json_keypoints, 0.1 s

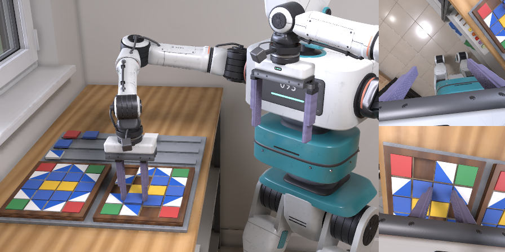R 469 -260 43, 0 0 -100, 59 -80 0, 47. L 295 79 283, 0 0 -100, 0 -100 0, 128. Base. Camera 1230 681 787, -66 -63 -41, -68 73 -2
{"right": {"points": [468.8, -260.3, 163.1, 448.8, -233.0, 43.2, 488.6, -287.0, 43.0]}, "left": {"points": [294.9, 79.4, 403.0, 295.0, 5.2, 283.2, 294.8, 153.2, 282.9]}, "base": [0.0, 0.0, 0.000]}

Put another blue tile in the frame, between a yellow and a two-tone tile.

{"right": {"points": [468.4, -259.3, 162.1, 445.8, -228.9, 41.9, 491.6, -290.9, 42.3]}}
